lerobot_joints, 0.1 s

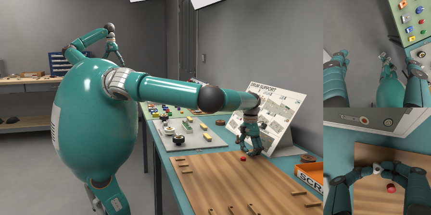R joints 61 72 -60 80 -95 80 -62, 495 -432 3, 0 -3 -100, -12 -99 3, 15, tips 0 -17 130, 12 15 131, -12 15 131. L joints 103 124 -68 101 -68 114 -44, 249 542 348, 5 2 -100, 65 -76 2, 126, tips 0 75 145, 12 -74 147, -12 -74 147. Torso joints 483. Base. Camera -327 -1130 469, 48 85 -24, 87 -50 -2
{"right_j1.pos": 61.4, "right_j2.pos": 71.9, "right_j3.pos": -60.1, "right_j4.pos": 80.0, "right_j5.pos": -95.2, "right_j6.pos": 79.8, "right_j7.pos": -62.0, "right_grip.pos": 12, "right_thumb_x.pos": 0.0, "right_thumb_y.pos": -17.0, "right_thumb_z.pos": 129.9, "right_index_x.pos": 11.5, "right_index_y.pos": 15.3, "right_index_z.pos": 130.8, "right_middle_x.pos": -11.5, "right_middle_y.pos": 14.7, "right_middle_z.pos": 130.8, "left_j1.pos": 102.8, "left_j2.pos": 123.8, "left_j3.pos": -67.8, "left_j4.pos": 101.3, "left_j5.pos": -68.3, "left_j6.pos": 113.6, "left_j7.pos": -44.1, "left_grip.pos": 100, "left_thumb_x.pos": 0.0, "left_thumb_y.pos": 75.1, "left_thumb_z.pos": 145.4, "left_index_x.pos": 11.5, "left_index_y.pos": -74.0, "left_index_z.pos": 146.6, "left_middle_x.pos": -11.5, "left_middle_y.pos": -74.0, "left_middle_z.pos": 146.6, "t1.pos": 483.3, "forward.pos": 0.0, "left.pos": 0.0, "turn_left.pos": 0.0}

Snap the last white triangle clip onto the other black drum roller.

{"right_j1.pos": 61.4, "right_j2.pos": 71.9, "right_j3.pos": -60.1, "right_j4.pos": 80.0, "right_j5.pos": -95.2, "right_j6.pos": 79.8, "right_j7.pos": -62.0, "right_grip.pos": 7, "right_thumb_x.pos": 0.0, "right_thumb_y.pos": -15.5, "right_thumb_z.pos": 129.7, "right_index_x.pos": 11.5, "right_index_y.pos": 10.3, "right_index_z.pos": 130.8, "right_middle_x.pos": -11.5, "right_middle_y.pos": 9.7, "right_middle_z.pos": 130.8, "left_j1.pos": 102.8, "left_j2.pos": 123.8, "left_j3.pos": -67.9, "left_j4.pos": 101.3, "left_j5.pos": -68.3, "left_j6.pos": 113.6, "left_j7.pos": -44.0, "left_grip.pos": 100, "left_thumb_x.pos": 0.0, "left_thumb_y.pos": 75.1, "left_thumb_z.pos": 145.4, "left_index_x.pos": 11.5, "left_index_y.pos": -74.0, "left_index_z.pos": 146.6, "left_middle_x.pos": -11.5, "left_middle_y.pos": -74.0, "left_middle_z.pos": 146.6, "t1.pos": 483.3, "forward.pos": 0.1, "left.pos": 0.0, "turn_left.pos": 0.0}
